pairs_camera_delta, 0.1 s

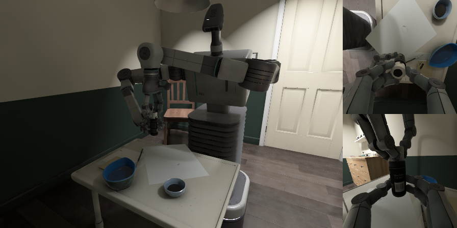R -77 62 732, 16 27 -95, -99 5 -16, 25, tips 0 -24 146, 12 18 145, -12 18 145. L -74 0 706, 2 96 28, -50 25 -83, 17, tips 0 17 144, 12 -18 146, -12 -16 146. Camera 380, -1 -96 -27

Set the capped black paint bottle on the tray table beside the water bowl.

R: position x=+0 y=+0 z=+0 rotation rx=+0.0 ry=-0.5 rz=-0.2 grip=-4 thumb thumb_x=+0 thumb_y=+0 thumb_z=+0 | L: position x=+1 y=+1 z=+0 rotation rx=+0.0 ry=+0.5 rz=+0.2 grip=-15 thumb thumb_x=+0 thumb_y=-23 thumb_z=-11 index index_x=+0 index_y=+21 index_z=-9 middle middle_x=+0 middle_y=+18 middle_z=-8
